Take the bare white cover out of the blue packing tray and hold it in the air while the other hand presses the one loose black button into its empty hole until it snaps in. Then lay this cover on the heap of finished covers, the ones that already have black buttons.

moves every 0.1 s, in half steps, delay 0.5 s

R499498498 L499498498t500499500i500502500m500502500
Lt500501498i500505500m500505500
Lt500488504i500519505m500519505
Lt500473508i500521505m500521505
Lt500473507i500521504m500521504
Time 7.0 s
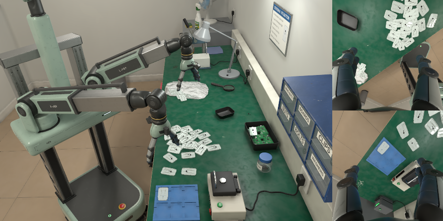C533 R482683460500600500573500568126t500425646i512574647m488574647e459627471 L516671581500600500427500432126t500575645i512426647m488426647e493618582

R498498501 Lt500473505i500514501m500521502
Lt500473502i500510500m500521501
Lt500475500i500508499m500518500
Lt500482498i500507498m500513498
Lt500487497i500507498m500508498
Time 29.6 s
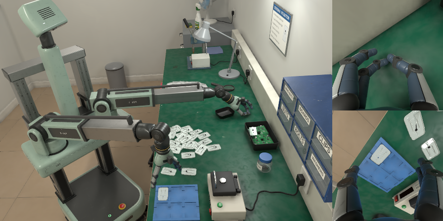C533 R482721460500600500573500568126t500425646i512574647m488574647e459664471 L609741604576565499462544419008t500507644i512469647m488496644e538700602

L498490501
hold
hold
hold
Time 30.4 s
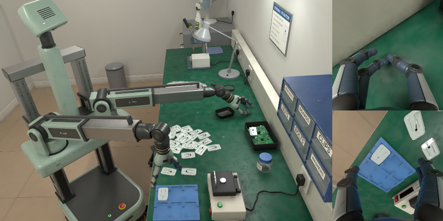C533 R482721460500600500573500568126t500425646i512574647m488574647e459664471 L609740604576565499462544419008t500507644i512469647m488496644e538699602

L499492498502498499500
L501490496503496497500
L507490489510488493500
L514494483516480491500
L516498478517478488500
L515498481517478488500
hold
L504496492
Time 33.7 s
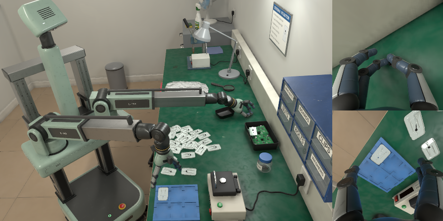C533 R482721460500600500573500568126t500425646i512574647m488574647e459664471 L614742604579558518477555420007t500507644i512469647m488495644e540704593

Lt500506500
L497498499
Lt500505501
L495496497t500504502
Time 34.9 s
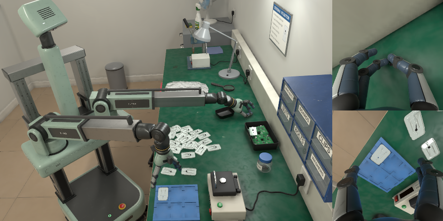C533 R482721460500600500573500568126t500425646i512574647m488574647e459664471 L613742604579558518477555420009t500508645i512469647m488496644e539704592

L492496494t500502499
L491496492t500502500
L491496492t500502500
L489498493t500502501
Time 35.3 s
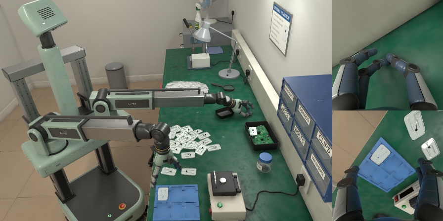C533 R482721460500600500573500568126t500425646i512574647m488574647e459664471 L612742604579558518477555420006t500505646i512469647m488495644e538704592

L489498493
L489498493t500501501
L489498493t500500502
L489498493
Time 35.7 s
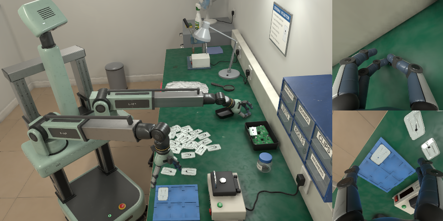C533 R482721460500600500573500568126t500425646i512574647m488574647e459664471 L610742603579558518477555420008t500507644i512469647m488495644e537704592

L489498493t500499501
L491498492
L491498490t500501499
L491498492t500503499
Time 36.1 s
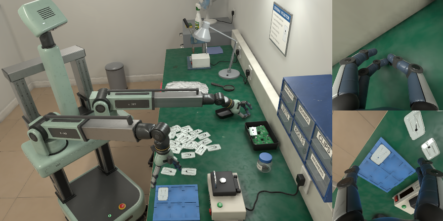C533 R482721460500600500573500568126t500425646i512574647m488574647e459664471 L609742602579558518477555420008t500508644i512469647m488496644e535704591

L491498492t500504498
L492498494t500504499
hold
Lt500502502
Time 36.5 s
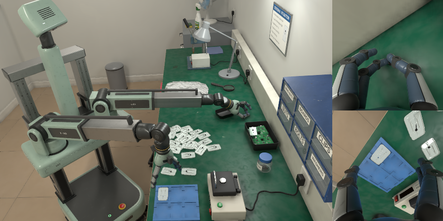C533 R482721460500600500573500568126t500425646i512574647m488574647e459664471 L608742601579558518477555420007t500506646i512469647m488495644e534704590

Lt500501503
Lt500497502
L500498500t500495502
Lt500496502
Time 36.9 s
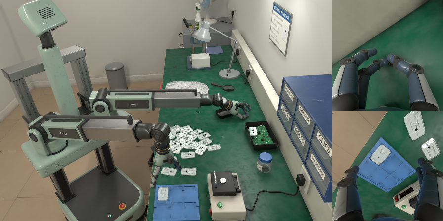C533 R482721460500600500573500568126t500425646i512574647m488574647e459664471 L606742600579558518477555420009t500508643i512469647m488496644e533704589

Lt500498501
Lt500502500
Lt500505498
Lt500503498
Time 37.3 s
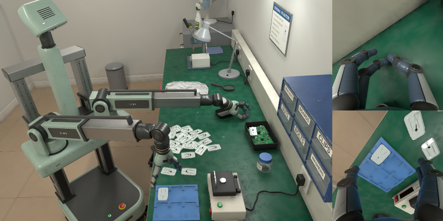C533 R482721460500600500573500568126t500425646i512574647m488574647e459664471 L606742600579558518477555420008t500508645i512469647m488496644e533704589

Lt500504497
L497496499t500504498
L495496497t500503499
L494496495t500501501
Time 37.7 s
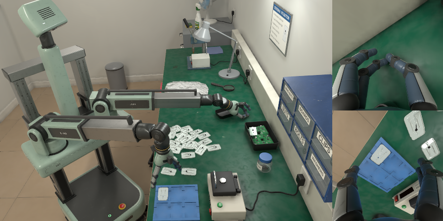C533 R482721460500600500573500568126t500425646i512574647m488574647e459664471 L606742600579558518477555420006t500505646i512469647m488495645e533704589

L492498494t500499503
L489498493
L487498493
L485498492
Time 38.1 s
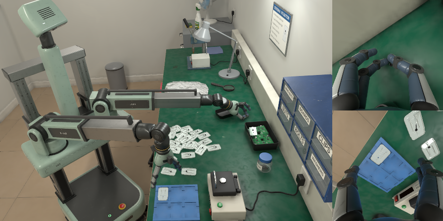C533 R482721460500600500573500568126t500425646i512574647m488574647e459664471 L606742600579558518477555420009t500509643i512469647m488496644e533704589

L484498490
L484498490
L484498490
L484498490
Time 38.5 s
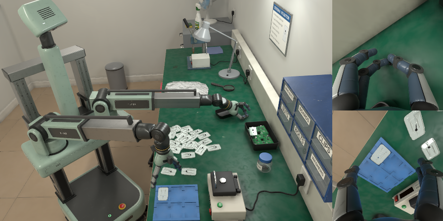C533 R482721460500600500573500568126t500425646i512574647m488574647e459664471 L605742599579558518477555420009t500508645i512469647m488496644e532704588

L484498490
L486498490
L486498490
L484498490
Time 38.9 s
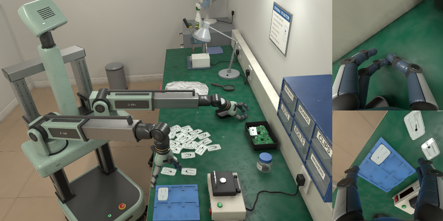C533 R482721460500600500573500568126t500425646i512574647m488574647e459664471 L603742598579558518477555420008t500507645i512469647m488496644e530704587

L484498490
L485498492t500501501
L485498492
L485498492
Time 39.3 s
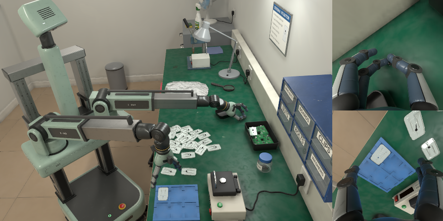C533 R482721460500600500573500568126t500425646i512574647m488574647e459664471 L601742597579558518477555420008t500507645i512469647m488496644e527704586

L484498490
L484498490
L484498490
L484498490
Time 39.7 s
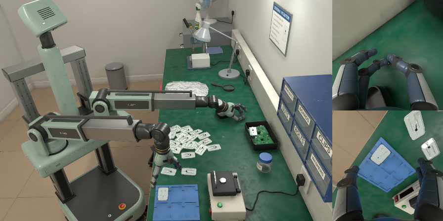C533 R482721460500600500573500568126t500425646i512574647m488574647e459664471 L599742595579558518477555420008t500507645i512469647m488496644e525704585

L484498490
L484498490
L484498490
L484498490
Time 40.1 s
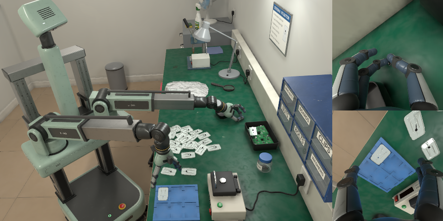C533 R482721460500600500573500568126t500425646i512574647m488574647e459664471 L597742594579558518477555420008t500507645i512469647m488495644e523704584

L484498490
L484498490
L484498490
L485498492
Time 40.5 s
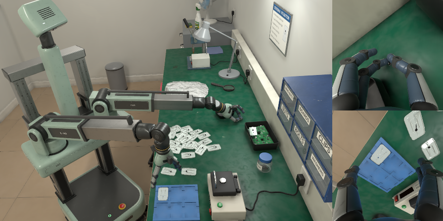C533 R482721460500600500573500568126t500425646i512574647m488574647e459664471 L594742593579558518477555420008t500507645i512469647m488495644e521704583

L485498492
L485498492
L486498490
L487498492
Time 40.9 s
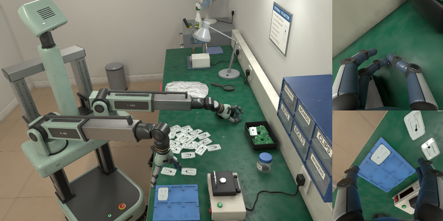C533 R482721460500600500573500568126t500425646i512574647m488574647e459664471 L592742591579558518477555420008t500507645i512469647m488495644e519704582

L489498493
L492498494
L492498496
hold
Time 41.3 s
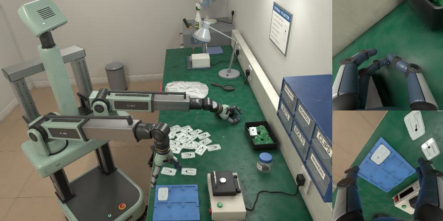C533 R482721460500600500573500568126t500425646i512574647m488574647e459664471 L590742590579558518477555420008t500507645i512469647m488495644e517704581

hold
hold
L499498498
hold
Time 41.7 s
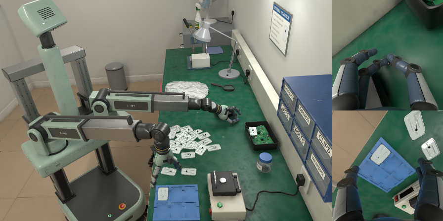C533 R482721460500600500573500568126t500425646i512574647m488574647e459664471 L588742589579558518477555420008t500507645i512469647m488495644e515704580

hold
L497498499
L497498497
L494498495
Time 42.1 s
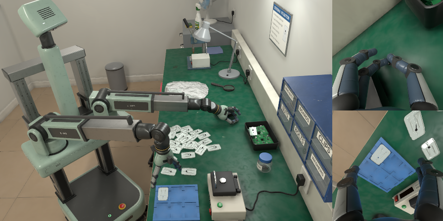C533 R482721460500600500573500568126t500425646i512574647m488574647e459664471 L588742589579558518477555420008t500507645i512469647m488496644e515704580

L492498494
L487498493
L485498492
L484498490
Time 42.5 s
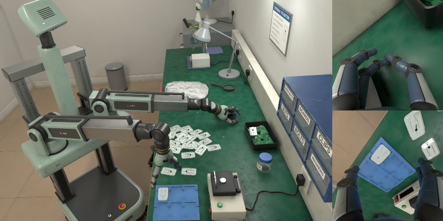C533 R482721460500600500573500568126t500425646i512574647m488574647e459664471 L588742589579558518477555420007t500507645i512469647m488496644e515704580

L484498490
L484498490
L482498491
L482498489
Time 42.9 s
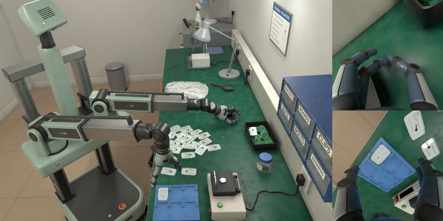C533 R482721460500600500573500568126t500425646i512574647m488574647e459664471 L587742588579558518477555420008t500507645i512469647m488496644e514704579

L482498489
L484498488
L484498488
L484498488
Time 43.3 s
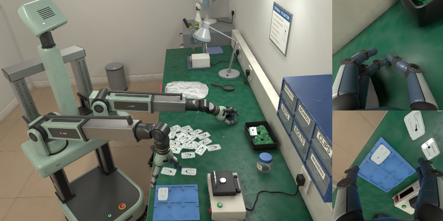C533 R482721460500600500573500568126t500425646i512574647m488574647e459664471 L585742587579558518477555420008t500507645i512469647m488496644e511704578

L482498489
L482498489
L482498489
L482498491
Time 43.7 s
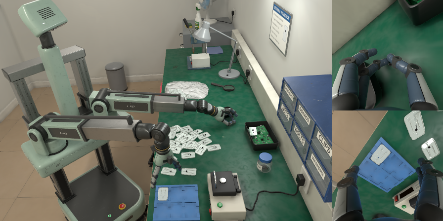C533 R482721460500600500573500568126t500425646i512574647m488574647e459664471 L582742585579558518477555420007t500507645i512469647m488496644e509704577

L484498490
L484498490
L484498488
L482498489
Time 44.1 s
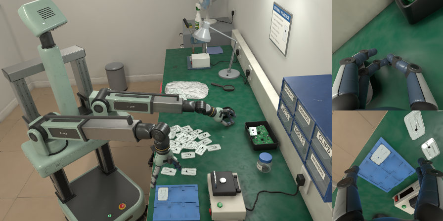C533 R482721460500600500573500568126t500425646i512574647m488574647e459664471 L580742584579558518477555420008t500507645i512469647m488496644e506704575

L482498489
L482498489
L482498489
L484498488
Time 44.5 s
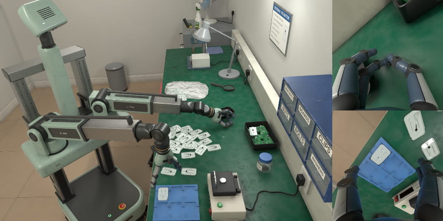C533 R482721460500600500573500568126t500425646i512574647m488574647e459664471 L577742582579558518477555420008t500507645i512469647m488496644e504704574

L484498490
L484498490
L482498491
L482498489
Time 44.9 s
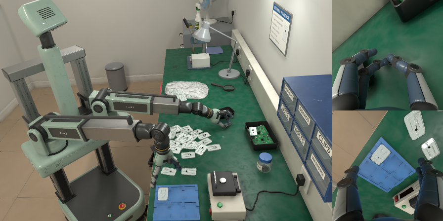C533 R482721460500600500573500568126t500425646i512574647m488574647e459664471 L575742581579558518477555420008t500507645i512469647m488496644e502703573

L482498489
L484498488
L484498488
L484498488
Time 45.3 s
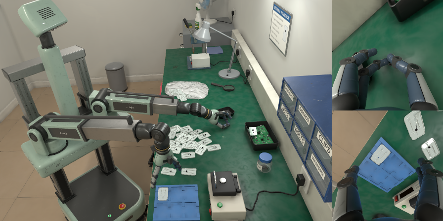C533 R482721460500600500573500568126t500425646i512574647m488574647e459664471 L572742579579558518477555420008t500507645i512469647m488496644e499703572

L482498491
L482498491
L482498491
L484498488
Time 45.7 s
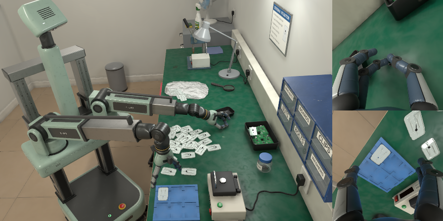C533 R482721460500600500573500568126t500425646i512574647m488574647e459664471 L570742578579558518477555420008t500507645i512469647m488496644e497703571

L484498488
L484498490
L484498490
L487498492
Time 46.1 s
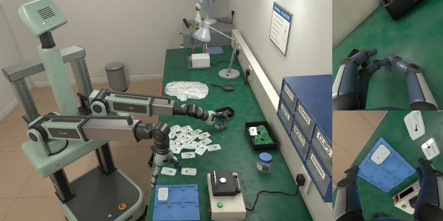C533 R482721460500600500573500568126t500425646i512574647m488574647e459664471 L567742576579558518477555420008t500507645i512469647m488496644e494703570

L489498493
L492498494
hold
L495498497
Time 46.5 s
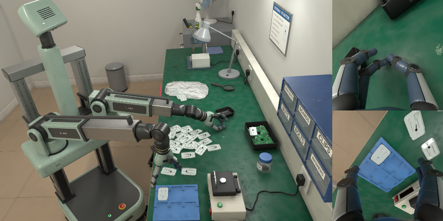C533 R482721460500600500573500568126t500425646i512574647m488574647e459664471 L565742575579558518477555420008t500507645i512469647m488496644e492703568

hold
hold
hold
hold
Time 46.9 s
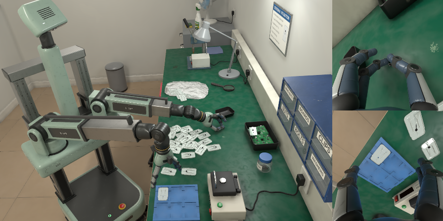C533 R482721460500600500573500568126t500425646i512574647m488574647e459664471 L563742574579558518477555420008t500507645i512469647m488496644e490703568

hold
L500496500
hold
L500494500
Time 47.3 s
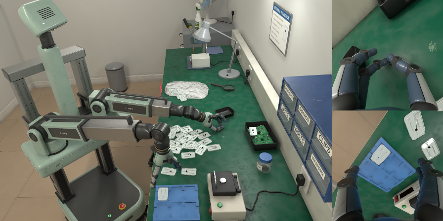C533 R482721460500600500573500568126t500425646i512574647m488574647e459664471 L563742573579558518477555420008t500507645i512469647m488496644e490703567

L500492500t500500501
L500490500
L500488500
L502486499
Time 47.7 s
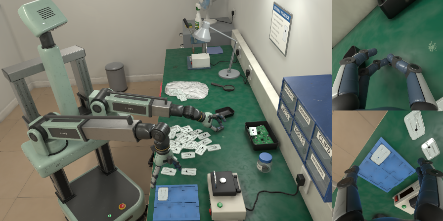C533 R482721460500600500573500568126t500425646i512574647m488574647e459664471 L563742573579558518477555420008t500507645i512469647m488496644e490703567

L502478499
L502472499
L500470500
L500472500
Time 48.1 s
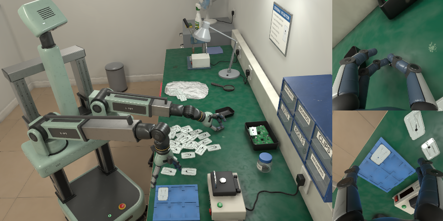C533 R482721460500600500573500568126t500425646i512574647m488574647e459664471 L563741573579558518477555420008t500508646i512469647m488496644e490703567

hold
hold
hold
hold
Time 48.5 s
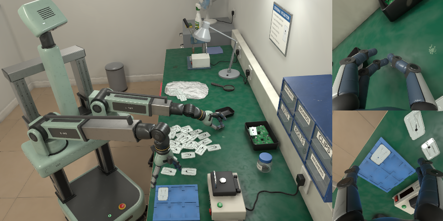C533 R482721460500600500573500568126t500425646i512574647m488574647e459664471 L563739573579558518477555420008t500508647i512469647m488496644e490701567

L498496501
R500492500e500494500 L498490501e500492500
R500480500e500482500 L498478501e500480500
R500462500e500464500 L499462498e500466500
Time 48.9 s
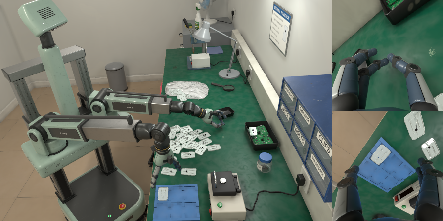C533 R482721460500600500573500568126t500425646i512574647m488574647e459664471 L563735573579558518477555420008t500508647i512469647m488496644e490698567

R497446499e500450500 L499446498e499450498
R497434499e500438500 L499434498e499440498
R497438499e500440500 L499436498e500440500
R497438499e500440500 L498436501e500440500
R500440500e500442500 L498440501e500442500
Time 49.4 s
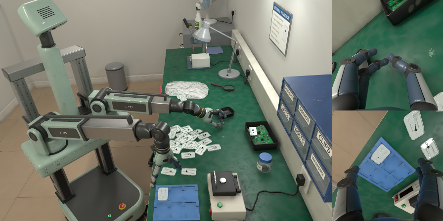C533 R482719460500600500573500568126t500425646i512574647m488574647e459663471 L563734574579558518477555420008t500508647i512469647m488496644e490697568

R500446500e500446500 L498446501e500448500
R500444500e500446500 L500446500e500446500
R498440501e500442500 L500440500e502442499
R497438499e500440500 L499438498e502440499
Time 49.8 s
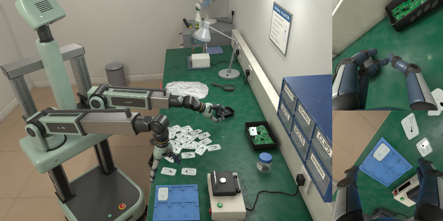C533 R482710460500600500573500568126t500425646i512574647m488574647e459655471 L563725573579558518477555420008t500508647i512469647m488496644e490689567

R497438499e500440500 L499436498e500438500
R499436498e500438500 L499434498e499436498
R500438500e500440500 L500438500e500440500
R500440500e500442500 L498438501e499440498
